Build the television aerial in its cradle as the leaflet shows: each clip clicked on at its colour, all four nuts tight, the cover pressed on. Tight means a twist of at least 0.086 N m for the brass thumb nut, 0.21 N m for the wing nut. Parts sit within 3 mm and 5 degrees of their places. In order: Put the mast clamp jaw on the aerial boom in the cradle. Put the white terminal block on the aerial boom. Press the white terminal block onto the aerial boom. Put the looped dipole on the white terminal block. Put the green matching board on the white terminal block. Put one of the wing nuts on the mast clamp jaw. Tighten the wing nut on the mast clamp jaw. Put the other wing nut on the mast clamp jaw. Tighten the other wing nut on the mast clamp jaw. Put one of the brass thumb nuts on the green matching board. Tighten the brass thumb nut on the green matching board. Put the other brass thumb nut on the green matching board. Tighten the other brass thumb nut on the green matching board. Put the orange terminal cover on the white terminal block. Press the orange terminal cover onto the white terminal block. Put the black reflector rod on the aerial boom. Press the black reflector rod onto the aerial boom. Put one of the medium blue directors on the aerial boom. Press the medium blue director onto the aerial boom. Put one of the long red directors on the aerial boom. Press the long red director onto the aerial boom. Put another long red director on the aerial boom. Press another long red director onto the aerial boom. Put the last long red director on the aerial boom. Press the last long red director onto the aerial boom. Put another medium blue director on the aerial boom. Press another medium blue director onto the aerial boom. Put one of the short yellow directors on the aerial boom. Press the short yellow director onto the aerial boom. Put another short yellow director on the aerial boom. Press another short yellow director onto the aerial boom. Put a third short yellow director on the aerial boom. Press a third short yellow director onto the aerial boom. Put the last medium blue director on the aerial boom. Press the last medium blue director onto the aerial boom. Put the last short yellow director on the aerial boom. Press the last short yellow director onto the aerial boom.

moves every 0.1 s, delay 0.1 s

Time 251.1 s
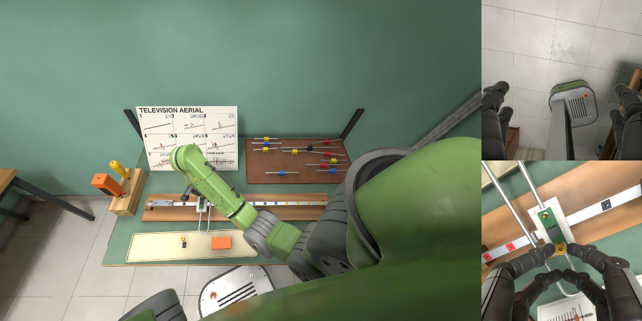C556 R464676332501600507402500519015t518484646i518515646m482508644r482492644e520637282 L383661170500600500484500599126t518574647i518426647m482426647r482574647e442625212 E475555

R494500500500451500500t500497500i500503500
R495499498500454500500t500498500i500502500
R498500498500471500500t500500499m500505501r500494501
R500499499500489500500t500501500i500501500m500506502r500493502
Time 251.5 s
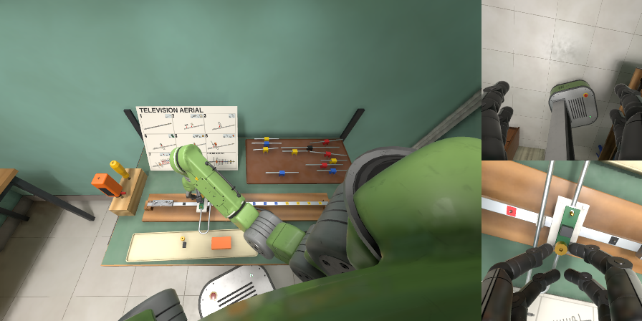C556 R462676331498600506408500460019t518482646i518517646m482511644r482489644e521636281 L383661170500600500484500599126t518574647i518426647m482426647r482574647e442625212 E475555

Rt500500501m500506502
Rm500504501r500496501
Rt500502500i500498500m500499501r500501501
Rt500505500i500496501m500496501r500504501
Ri500496500
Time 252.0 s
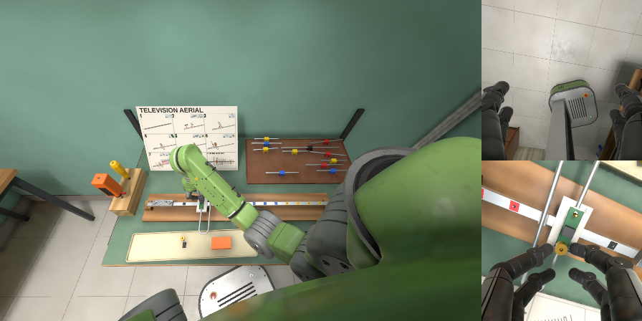C556 R462676331498600506409500459018t518483647i518517646m482516647r482484646e521636281 L383661170500600500484500599126t518574647i518426647m482426647r482574647e442625212 E475555

Rt500502499i500498499m500498499r500502499
R501500500t500504498i500494497m500494497r500506497
Rt500507497i500490496m500490496r500509496
R502499500500504501500t500508497i500489496m500490496r500510496
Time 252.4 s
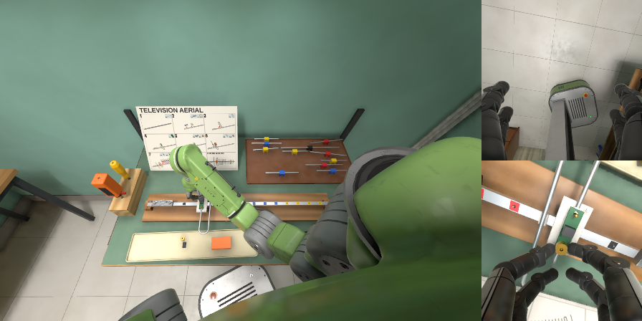C556 R462676331498600506409500459012t518486646i518514646m482510645r482489645e520636281 L383661170500600500484500599126t518574647i518426647m482426647r482574647e442625212 E475555

R505499500500523501500t500508497i500489496
R507499501500543500500t500509497i500488496m500494498r500507498
R508499500500553500500
R508499499500552500500r500506498
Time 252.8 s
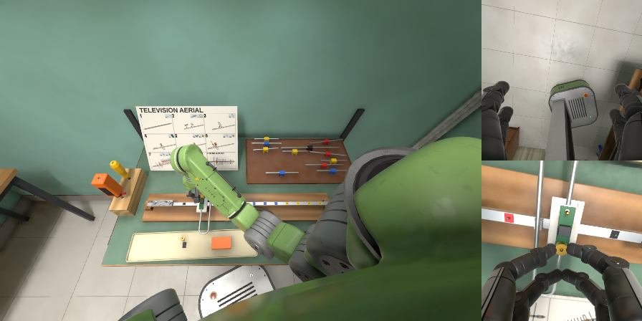C556 R463676332500600507400500499010t518487646i518513646m482506644r482494644e520637281 L383661170500600500484500599126t518574647i518426647m482426647r482574647e442625212 E475555

R506499499500533500500t500508497i500491497m500495498r500504498
R503499499500512500500t500507498i500493498m500497499r500502499
Rt500505498i500495498m500499499r500500499
R501500500500500500500t500504498i500496498m500501500r500499500
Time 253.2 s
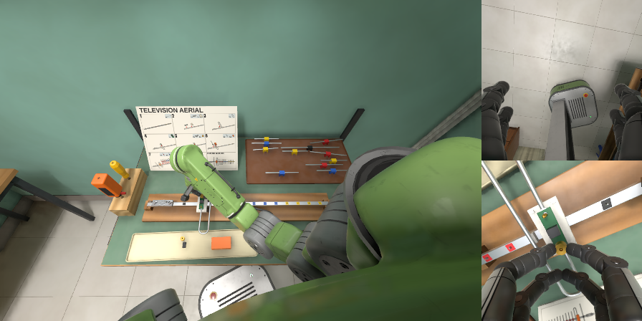C556 R465675331503600506407500538011t518487647i518513646m482506644r482493644e520638282 L383661170500600500484500599126t518574647i518426647m482426647r482574647e442625212 E475555

Rt500503499i500497499m500502501r500498501
Rm500502501
Rm500499500r500501500
Rt500501499i500499499m500499499r500501499
R500500500500497500500t500499500i500501500m500500499
R498500500500483500500m500501500r500499500
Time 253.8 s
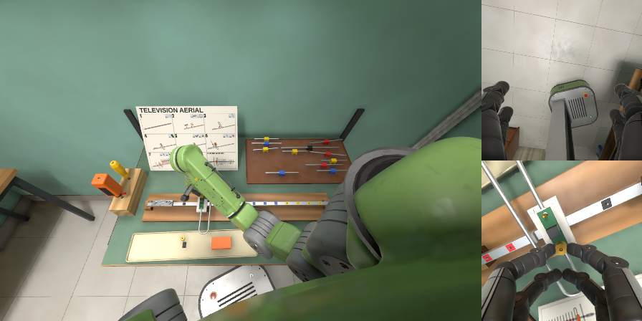C556 R465676332503600506407500537013t518485647i518514646m482507644r482492644e520638282 L383661170500600500484500599126t518574647i518426647m482426647r482574647e442625212 E475555

R497500500500468500500t500498500i500502500m500503500r500497500
R496500500500460500500t500498500i500503500m500503500r500496500
R496500500500462500500t500497500i500503500m500504500r500496500
R498499500500476501500t500498500m500504501r500496501
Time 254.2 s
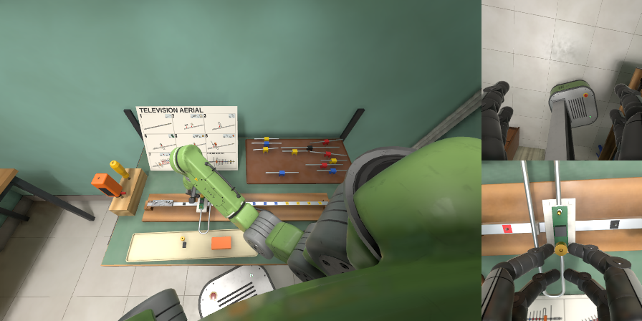C556 R463676332500600507401500486018t518483647i518517646m482510644r482489644e520637282 L383661170500600500484500599126t518574647i518426647m482426647r482574647e442625212 E475555

R500499500500491501500m500505501r500495501
Rm500505501r500495501
Rm500505501r500496501
Rt500504499i500498500m500500501r500500501
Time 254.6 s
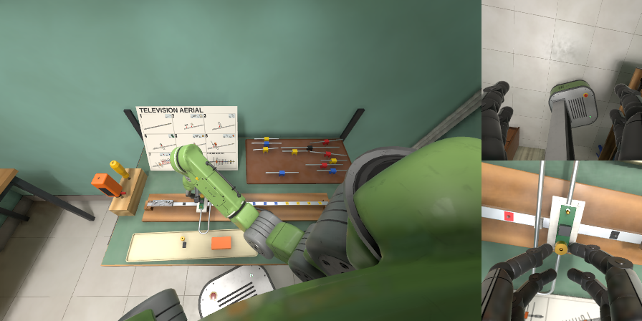C556 R462676332498600507402500478020t518482647i518518646m482516646r482484645e521637282 L383661170500600500484500599126t518574647i518426647m482426647r482574647e442625212 E475555

R501500499t500506500i500495500m500497501r500502501
Rr500503501
Rt500505500i500495500m500496500r500504500
Rt500502499i500499499m500499499r500501499
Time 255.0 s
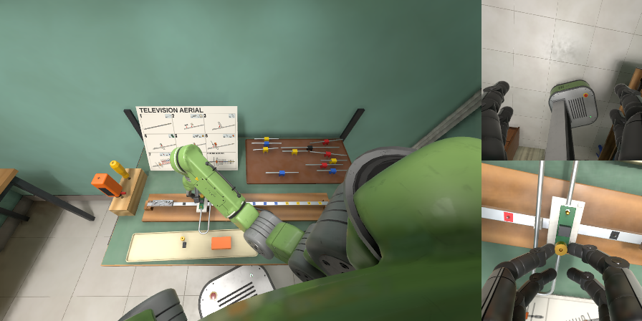C556 R462676332498600507402500478013t518486647i518514647m482514647r482486647e521637281 L383661170500600500484500599126t518574647i518426647m482426647r482574647e442625212 E475555

Rt501506497i500493497m500494497r500506497
R501500499501501500500t501510495i500486494m500488495r500512495
Rt500512495i500483493m500486494r500514494
R502499499500504500500i500484493
